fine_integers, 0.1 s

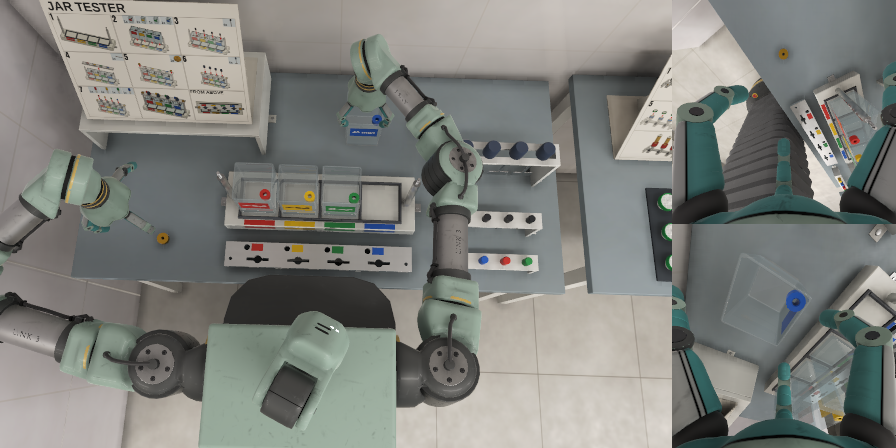R 638 -103 179, 0 0 -100, -100 -1 0, 125, tips 0 -107 132, 45 26 146, -45 26 146. L 329 390 300, 0 0 -100, 100 0 0, 124, tips 0 106 132, 45 -26 147, -45 -26 147. Base. Camera 80 -44 1283, 24 0 -97, 3 -100 0
63835,-10263,17906,-22257,22122,16,12469,0,-10656,13249,4521,2618,14647,-4520,2617,14646,32907,38994,30025,-22180,-22236,10,12413,0,10554,13233,4538,-2625,14694,-4514,-2626,14661,0,0,0

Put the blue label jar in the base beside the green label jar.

63816,-10454,17563,-22264,22122,17,12419,0,-10648,13255,4600,2645,14689,-4602,2646,14688,32887,39000,30024,-22183,-22239,13,12424,0,10561,13226,4522,-2594,14681,-4515,-2613,14645,3,-11,-3
